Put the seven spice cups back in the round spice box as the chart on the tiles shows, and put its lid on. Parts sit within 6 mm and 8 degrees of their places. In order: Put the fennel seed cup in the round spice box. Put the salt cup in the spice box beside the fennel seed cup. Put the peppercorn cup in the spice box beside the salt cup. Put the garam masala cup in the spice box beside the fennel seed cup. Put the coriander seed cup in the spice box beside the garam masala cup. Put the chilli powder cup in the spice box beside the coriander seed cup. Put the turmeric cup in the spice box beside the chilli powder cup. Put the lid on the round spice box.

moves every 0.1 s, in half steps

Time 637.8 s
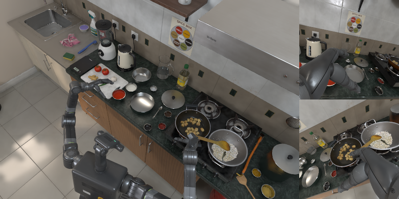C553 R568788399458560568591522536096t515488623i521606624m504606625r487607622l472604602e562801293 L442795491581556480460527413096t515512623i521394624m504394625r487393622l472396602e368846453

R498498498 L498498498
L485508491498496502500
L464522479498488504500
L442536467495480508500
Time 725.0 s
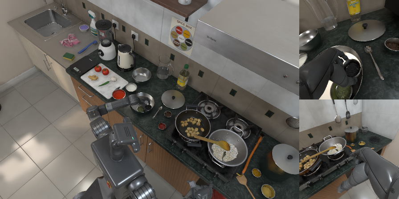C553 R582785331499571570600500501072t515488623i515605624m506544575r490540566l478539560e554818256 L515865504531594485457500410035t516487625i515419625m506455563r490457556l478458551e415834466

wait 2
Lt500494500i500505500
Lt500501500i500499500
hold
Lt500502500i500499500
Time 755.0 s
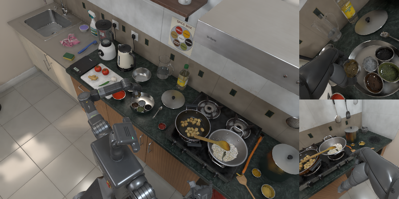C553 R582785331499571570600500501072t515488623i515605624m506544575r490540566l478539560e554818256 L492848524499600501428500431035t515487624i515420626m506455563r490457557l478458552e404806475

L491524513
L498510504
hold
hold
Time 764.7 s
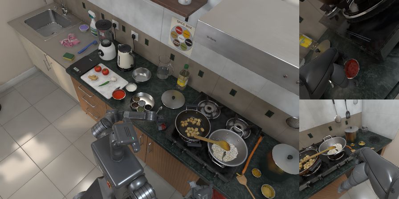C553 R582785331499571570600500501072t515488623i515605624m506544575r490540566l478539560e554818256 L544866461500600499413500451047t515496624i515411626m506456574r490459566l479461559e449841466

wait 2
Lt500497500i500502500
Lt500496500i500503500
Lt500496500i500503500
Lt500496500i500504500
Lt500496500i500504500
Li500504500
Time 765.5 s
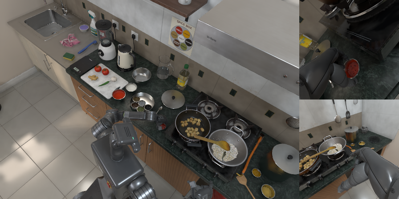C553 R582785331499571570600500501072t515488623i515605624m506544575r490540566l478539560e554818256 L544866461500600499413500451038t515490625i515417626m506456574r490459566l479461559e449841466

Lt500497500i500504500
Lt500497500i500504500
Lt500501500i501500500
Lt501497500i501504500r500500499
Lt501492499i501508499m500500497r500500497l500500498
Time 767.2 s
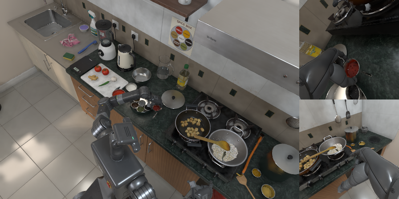C553 R582785331499571570600500501072t515488623i515605624m506544575r490540566l478539560e554818256 L531847494500600500401500485035t515487624i515420626m506456563r490458557l478459552e436824478

L446490600500536498500
L442494598500536500500
L438498595500534500500
L438502595502532500500
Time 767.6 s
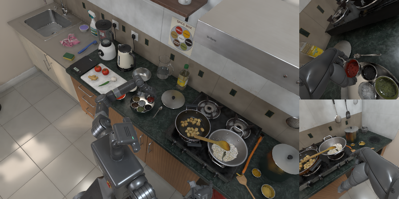C553 R582785331499571570600500501072t515488623i515605624m506544575r490540566l478539560e554818256 L519847514500600500400500508035t515487624i515420626m506455562r490458556l478458551e432818480

L436512591502530500500
L439516583502526500500
L451520564500520500500
L466520543500512502500
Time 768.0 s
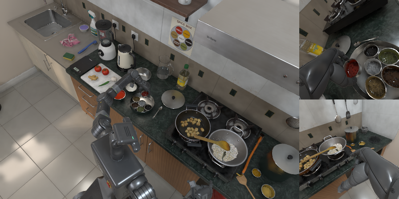C553 R582785332499571570600500501072t515488623i515605624m506544575r490540566l478539560e554818256 L508850529501600500403501524035t515487624i515420626m506455562r490458556l478458551e435815482

L484514521
hold
L500500500502500500500
Lt502488499r500499499
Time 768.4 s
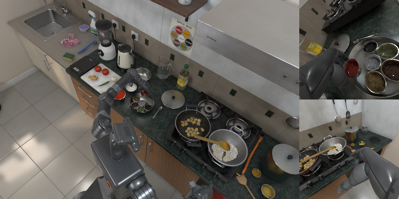C553 R582785332499571570600500501072t515488623i515605624m506544575r490540566l478539560e554818256 L507851531500600500403500525035t515487624i515420626m506455562r490458556l478458551e436815482

hold
hold
hold
hold
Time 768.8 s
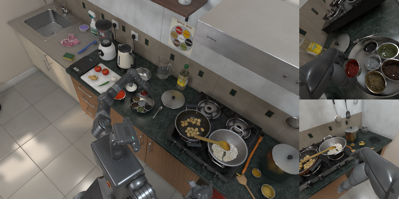C553 R582785332499571570600500501072t515488623i515605624m506544575r490540566l478539560e554818256 L507851531500600500403500525035t516487624i515420626m506455562r490457556l478458551e436815482

hold
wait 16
L500514498
L500530498
L500538500
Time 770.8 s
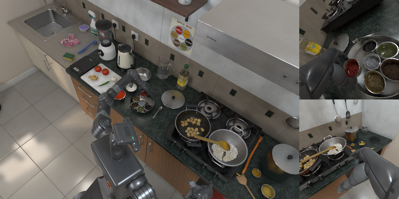C553 R582785332499571570600500501072t515488623i515605624m506544575r490540566l478539560e554818256 L507854531500600500403500525035t516487624i515420626m506455562r490457556l478458551e436816482

L500534502
L500532500
L502530498
L502524500
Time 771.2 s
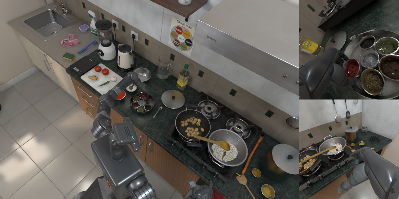C553 R582785332499571570600500501072t515488623i515605624m506544575r490540566l478539560e554818256 L507861531500600500403500525035t516487624i515420626m506455562r490457556l478458551e437818481

L500520500
L498516500
L500514500
hold
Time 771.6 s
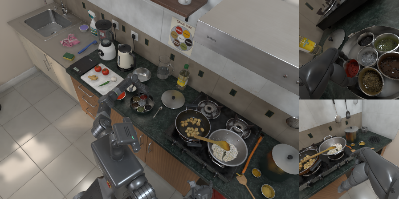C553 R582785332499571570600500501072t515488623i515605624m506544575r490540566l478539560e554818256 L506865531500600500403500525035t516487624i515420626m506455562r490457556l478458551e437820480

hold
hold
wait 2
L502498498
hold
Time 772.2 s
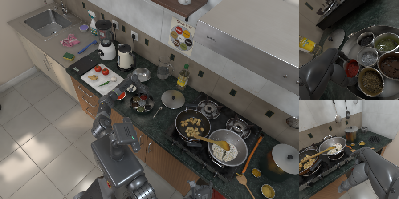C553 R582785332499571570600500501072t515488623i515605624m506544575r490540566l478539560e554818256 L507865531500600500403500525035t516487624i515420626m506455562r490457556l478458551e437820480

hold
hold
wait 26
R531496492t500505502i500489502 Lt500493499i500507499
R561496485t500510502i500484502 L500496498t500499500i500501500
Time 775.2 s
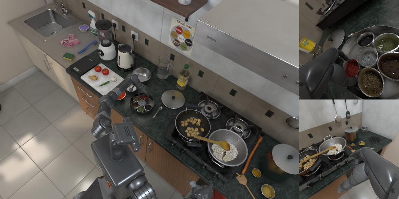C553 R584784331499571570600500501069t515489623i515602625m506544575r490540566l478539560e554818256 L507865531500600500403500525035t516488624i515420626m506455562r490457556l478458551e437820480

R587512487t500511501i500492501 L500484498t500501500i500499500
R599532496500502500500t500511500i500496500 L502468500t500501500i500498500
R600552506498506500500t500502500i500497500m500500499 L502454500t500502500i500498500
R593562512496510500500t500511501i501484500m500500497r500501498l501500498 L502450498t500503500i500498500
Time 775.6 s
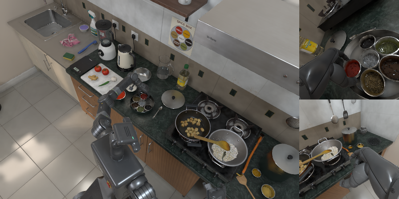C553 R602790330500572570600500500050t515502625i515591626m506544574r490540566l478539560e553819256 L507860531500600501403500525039t515490624i515417626m506455562r490457556l478458551e437818481

R587570517496512500500t500501500i500500499m501500500r500501500l501500500 L507450487496496500500t500503500i500498500
R583576521496512500500t500511500i500493500m500500499r500500499l500500499 L518450471492488501500t500501500i500498500m500501504r500500503l500501501e488486505
R574580522496512500500t500497499i500507500m500500501r500500501l500500501 L530456450488478503500m500501506r500501504l501502505
R568578524498512498500i500505500 L537458439484470503500m500500507r500502507l500501504
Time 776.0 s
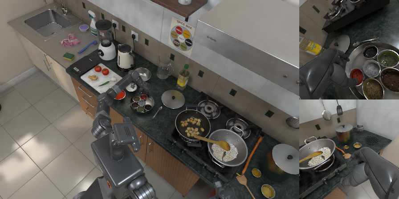C553 R619805334504574567600501493040t515509625i515584626m506544573r490540565l479539559e553820256 L510850525499600496402500518041t515492624i515415626m506456566r490458558l478460553e434816482

R555568521498508498500m500500501 L538462433482466501500m500500506l500501502
R537552517t500498500e502502502 L531460438480464500500m500500505r500499503l500500502
R517528509500504500500 L525460444480464500500m500500504r500500502
R506510502 L520458449480464498500m500500502r500500502
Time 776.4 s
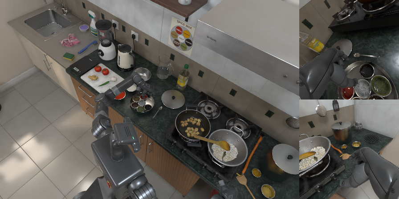C553 R628816337507574567599500489048t515504625i515590625m506544574r490540566l479539560e554821257 L517843512501599483400500493041t515492624i515415626m506456573r490459564l478460557e430816481

L516454453480464496500l501500502
R498498500 L514452457480464496500r500500501
L509452459480464494500r500501501
L507450460480464494500l500500501
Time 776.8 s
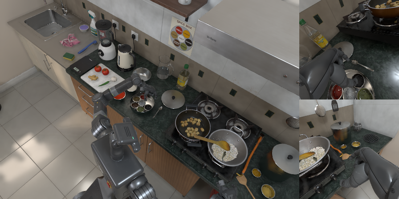C553 R628816337508574567599500488048t515504625i515590625m506544574r490540566l479539560e553821257 L521833503509595472405500469041t515492624i515415626m506456574r490459566l479460558e426815481

L503448462483464493500
L501446464483464493500l500501501
L497446468483464491500
L494444469483464489500
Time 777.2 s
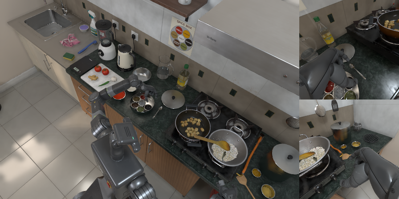C553 R628816337508574567599500488048t515504625i515590625m506544574r490540566l479539560e553821257 L521823495523591465416500446041t515492624i515415626m506456574r490460566l478461560e421812480

L492442469483464489500
L492442469485464487500
L488438471485464487500
L486436473485464487500
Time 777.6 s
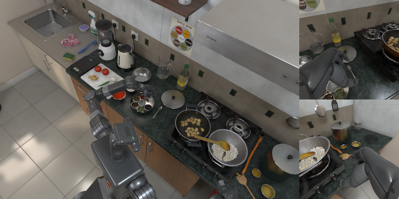C553 R628816337508574567599500488048t515504625i515590625m506544574r490540566l479539560e553821257 L520811489540584463432500427041t515492624i515415626m506456574r490460566l478461560e414807480

L482432474487464485500
L480430472489464485500
L474426472489464483500e464452493
L470426471489466483500e468458493
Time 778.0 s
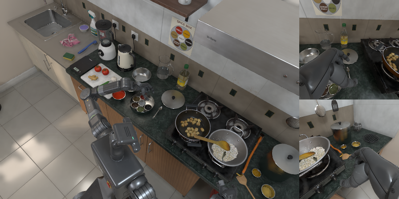C553 R628816337508574567599500488048t515504625i515590625m506544574r490540566l479539560e553821257 L517797483557576469452500412041t515492624i515415626m506456574r490460566l478461560e408800479

L466438473493474487500
L470456477495482492500
L481476488496490496500
L492492497498496498500
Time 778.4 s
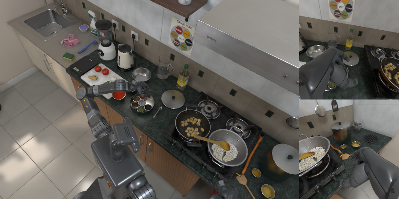C553 R628816337508574567599500488048t515504625i515590625m506544574r490540566l479539560e553821257 L511787479566571476466500406041t515492624i515415626m506456574r490460566l478461560e405796478

hold
L502500502
hold
hold
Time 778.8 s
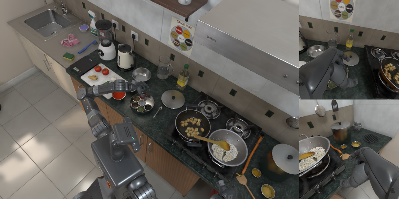C553 R628816337508574567599500488048t515504625i515590625m506544574r490540566l479539560e554821257 L511787479567571476466500406041t515492624i515415626m506456574r490460566l478461560e405797478

hold
hold
R500498502
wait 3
B501498501
B503490506
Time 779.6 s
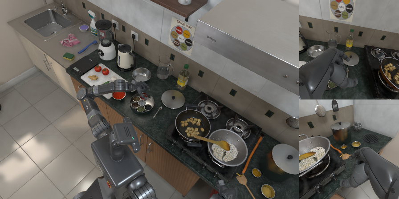C553 R628816337508574567599500489048t515504625i515590625m506544574r490540566l479539560e554821257 L511787479567570476466500406041t515492624i515415626m506456574r490460566l478461560e405797478

B506479513
B510467520
B513457524
B516448529
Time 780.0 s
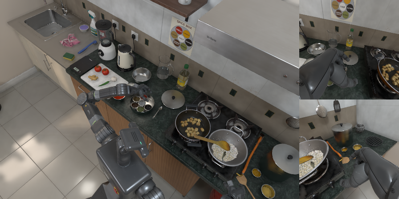C553 R641816337504574567600500494048t515504625i515590625m506544574r490540566l479539560e569821254 L515787472568570480472500404041t515492624i515415626m506456574r490460566l478461560e409796466

B518443533
B520439536
B521436538
B521436538
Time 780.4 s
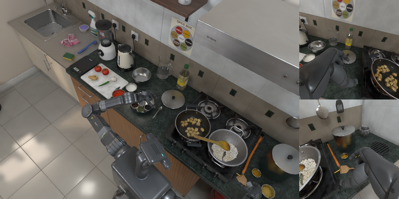C553 R664816339497574567600500505048t515504625i515590625m506544574r490540566l479539560e600821249 L526787460570571487482500402041t515492624i515415626m506456574r490460566l478461560e420797444

B521438537
B519443534
B517448530
B513457525
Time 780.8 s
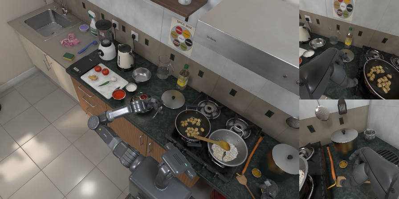C553 R686817343490574566599501514048t515504625i515590625m506544574r490540566l479539560e632821247 L537786450570571494491500400041t515492624i515415626m506456574r490460566l478461560e432797424

B510467519
B507477514
B504489507
hold
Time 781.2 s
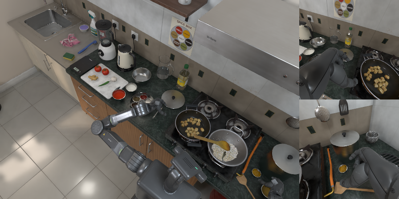C553 R693817346488574566598501518048t515504625i515590625m506544574r490540566l479539560e645821248 L540787447571571496495500400041t515492624i515415626m506456574r490460566l478461560e439798415

hold
hold
hold
hold
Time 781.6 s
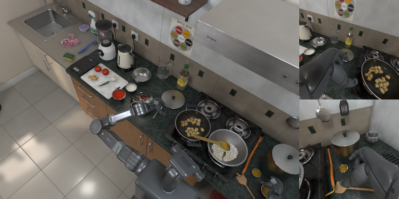C553 R692816346488574566598500518048t515504625i515590625m506544574r490540566l479539560e645821248 L539787448571571496495500400041t515492624i515415626m506456574r490460566l478461560e438797416

hold
hold
hold
R507524509490506499500
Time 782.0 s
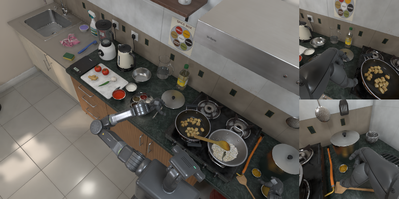C553 R692816346488574566598500518048t515504625i515590625m506544574r490540566l479539560e645821248 L539787448571571496495500400041t515492624i515415626m506456574r490460566l478461560e438797416

R517552517482512497500
R524568524474518496500
R526568528470520498500
R528564530466522497500
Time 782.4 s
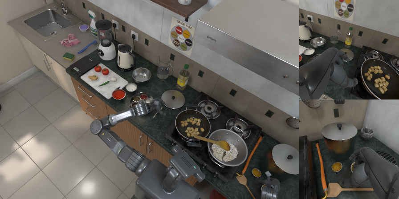C553 R697830350497585552600501505048t515504625i515590625m506544574r490540566l479539560e649816251 L539787448571571496495500400041t515492624i515415626m506456574r490460566l478461560e438797416

R527560534466522499500
R525556540466522499500
R524552546468522501500
R525548556468522503500
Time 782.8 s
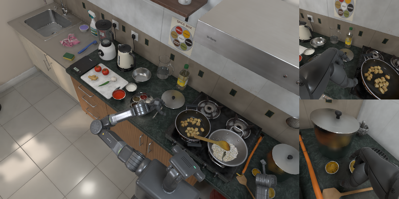C553 R703842357503595531599501490048t515504625i515590625m506544574r490540566l479539560e655821270 L539787448571571496495500400041t515492624i515415626m506456574r490460566l478461560e438797416

R527546562468520503500
R521540560474516504500
R514534547480514502500
R508520527
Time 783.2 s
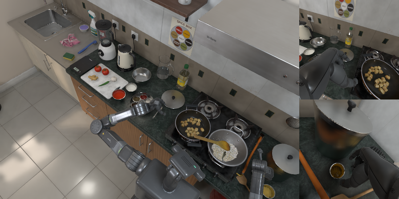C553 R707850368503599514598500479048t515504625i515590625m506544574r490540566l479539560e656824292 L539787448571571496495500400041t515492624i515415626m506456574r490460566l478461560e438797416

hold
hold
hold
hold
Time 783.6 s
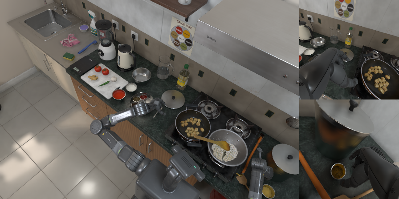C553 R707850368503599514598500478048t515504625i515590625m506544574r490540566l479539560e656825295 L539787448571571496495500400041t515492624i515415626m506456574r490460566l478461560e438797416

hold
hold
R500498498
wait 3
R500518500
R500538504
R500550506
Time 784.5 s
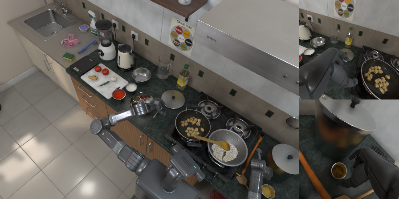C553 R707854368503599514598500478048t515504625i515590625m506544574r490540566l479539560e655826294 L539787448571571496495500400041t515492624i515415626m506456574r490460566l478461560e438797416

R502546506500500500500
R502542504
R502534504
R502530504
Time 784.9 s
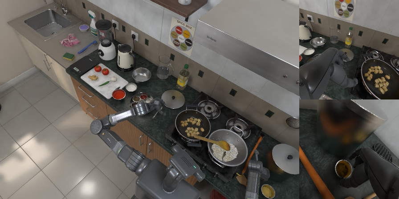C553 R708862369503599513598500478048t515504625i515590625m506544574r490540566l479539560e654829295 L539787448571571496495500400041t515492624i515415626m506456574r490460566l478461560e438797416

R500526502
R500516500
hold
hold
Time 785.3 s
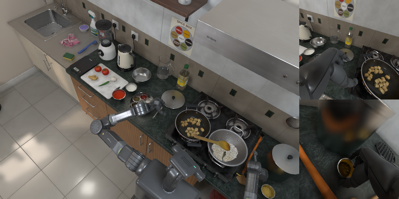C553 R708866370503599514598500478048t515504625i515590625m506544574r490540566l479539560e653830295 L539787448571571496495500400041t515492624i515415626m506456574r490460566l478461560e438797416

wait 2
Rt500502500i500497500
R500498500t500504500i500495500
Ri500495500
Rt500504500i500495500
Rt500503500i500495500
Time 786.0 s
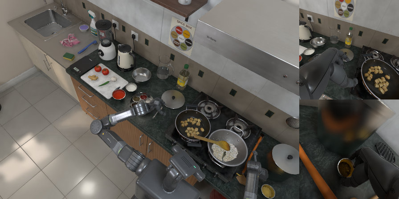C553 R708866370503599513598500478040t515508625i515583625m506544574r490540566l479539560e653830296 L539787448571571496495500400041t515492624i515415626m506456574r490460566l478461560e438797416

Rt500503500i500495500
Rt500503500i500495500
Rt500503500i500495500
Rt500501500i500498500
Rt500506500i500494500m500500498r500500499l500500499
Rt501511499i501490499m500500497r500500497l500500497
Rt501512499i501489499m500500497
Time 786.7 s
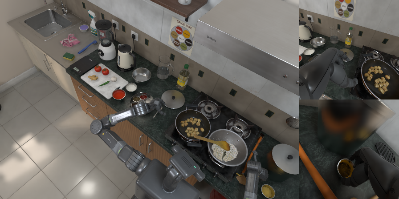C553 R708866370503599514598500478036t515510625i515579626m506544572r490540565l479539558e653830296 L539787448571571496495500400041t515492624i515415626m506456574r490460566l478461560e438797416

R500496498t500513499i501487498m500500497r500500497l501500497
R500478498m500500497r500500497
R498456494m500500497r500500497l501501498
R494432473500496500500m500500497r500500497l500500498
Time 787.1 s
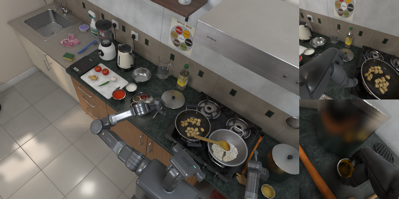C553 R707862370503599514598500478035t515511625i515578625m506544568r490540561l479540555e653829295 L539787448571571496495500400041t515492624i515415626m506456574r490460566l478461560e438797416

R488420449500488500500e521468442
R483414432500478500500m500500497r500501497l500500498e521460415
R483412432500468500500
R488410445500462502500m500500497l500501498
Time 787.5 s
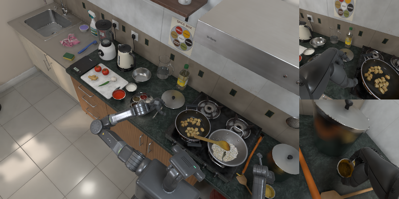C553 R705846359502599514600500491035t515511625i515578625m506544565r491541558l479540553e657822281 L539787448571571496495500400041t515492624i515415626m506456574r490460566l478461560e438797416

R495408459500458502500m500501498r499501499
R500408478500458500500
R503408490500458500500
R506410502500460500500r500501499l500501499
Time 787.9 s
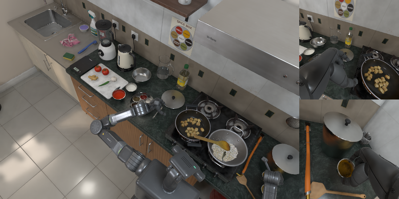C553 R704828353497599513598500520035t515511625i515578625m506545563r490542557l478541552e659813272 L539787448571571496495500400041t515492624i515415626m506456574r490460566l478461560e438797416

R509412509500460500500
R511410517500460500500
R514408523500460500500
R515402533500460500500
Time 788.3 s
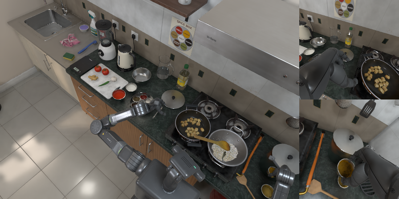C553 R706810356494599512589500546035t515511625i515578625m506545563r490543556l478542551e663807278 L539787448571571496495500400041t515492624i515415626m506456574r490460566l478461560e438797416

R517404540500462500500
R515416539500472500500
R513438533500482500500
R508466521500490500500
